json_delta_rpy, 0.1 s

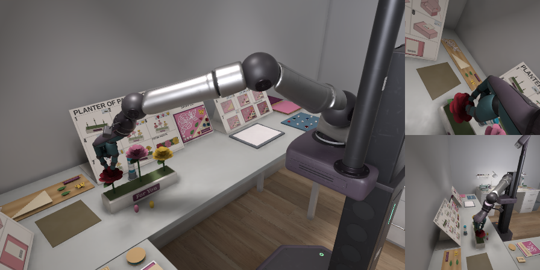R 501 601 160, 0 0 -100, 88 48 1, 0, tips 15 35 124, 16 57 126, 6 43 69, -10 41 61, -22 40 56. Base. Camera -281 906 645, 67 -60 -44, -68 -74 -2

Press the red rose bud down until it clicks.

{"arm": {"position": {"x": -0.8, "y": 0.5, "z": -0.3}}}
